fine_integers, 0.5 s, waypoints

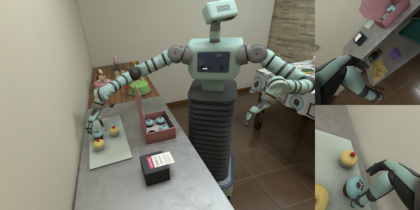R 537 -609 86, 0 0 -100, 95 -30 0, 73, tips 12 -4 105, 18 82 105, 4 82 105. L 398 223 141, 0 0 -100, -64 77 0, 66, tips 13 0 105, 18 -79 106, 3 -79 105. Base. Camera 1305 73 713, -83 -31 -47, -31 95 -9
53731,-60876,8625,-25340,-18540,-9,7334,1242,-365,10471,1789,8217,10517,382,8240,10514,39797,22290,14100,10691,-29508,1,6578,1264,-21,10456,1779,-7864,10577,343,-7853,10485,0,0,0

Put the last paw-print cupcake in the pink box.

53837,-60791,4677,-25353,-18542,-2,7326,1244,-388,10466,1788,8180,10593,381,8211,10586,39807,22276,14100,10690,-29506,11,6566,1269,-10,10454,1776,-7881,10575,348,-7875,10486,0,-1,0
